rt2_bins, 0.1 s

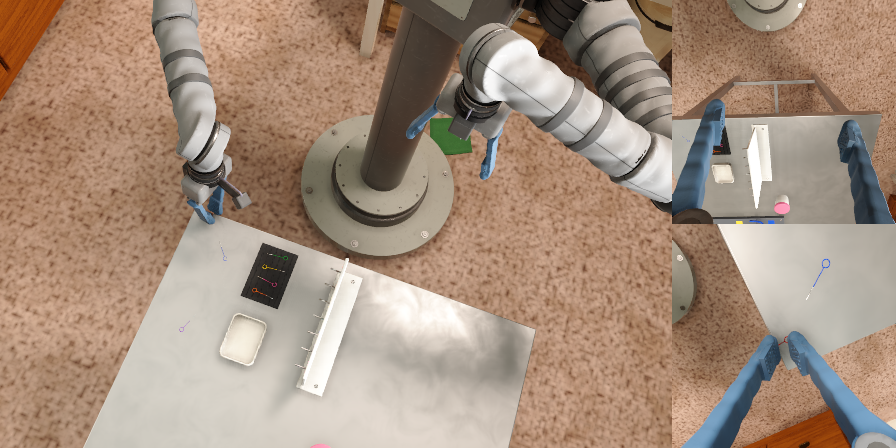R 620 -120 24, 15 5 -99, 99 8 15, 10. L 356 215 321, 0 0 -100, -11 99 0, 124. Camera 893 288 1243, -32 -15 -94, -59 80 8

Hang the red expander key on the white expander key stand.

0 127 128 129 128 134 107 232 128 128 128 128 128 128 0
